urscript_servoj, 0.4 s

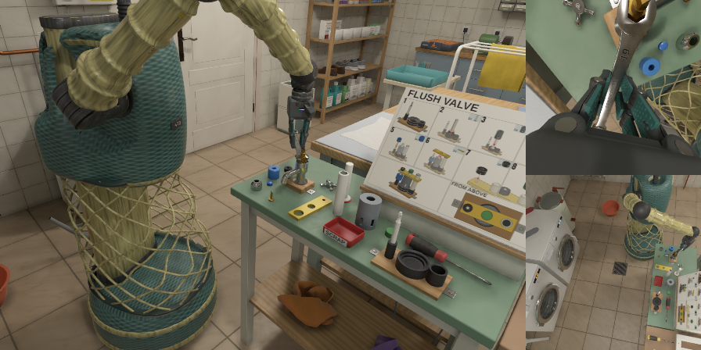R joints 131 5 57 110 125 56 145, 569 160 120, 0 0 -100, -90 -44 0, 20. Torso joints 515. Camera 880 -894 587, -33 81 -48, 92 40 3
servoj([2.2796, 0.0909, 0.9951, 1.9272, 2.1904, 0.9690, 2.5389])
rq_move(210)
set_torso([0.515])

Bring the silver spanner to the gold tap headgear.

servoj([2.2649, 0.1256, 1.0239, 1.9686, 2.1558, 0.9864, 2.3897])
rq_move(255)
